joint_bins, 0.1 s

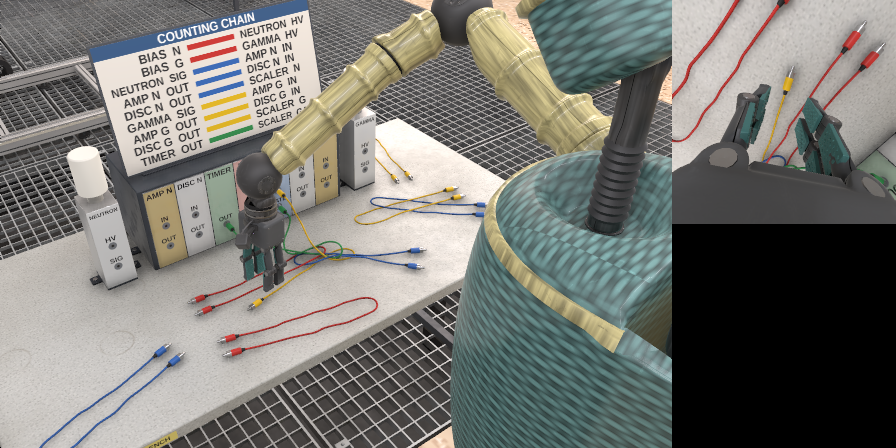R joints 112 17 54 104 -72 -55 -22, 685 60 70, -1 7 -100, 99 12 0, 45. Torso joints 643. Camera -209 644 961, 61 -53 -59, -67 -74 -3

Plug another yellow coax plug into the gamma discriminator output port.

126 126 126 127 126 131 129 52 128
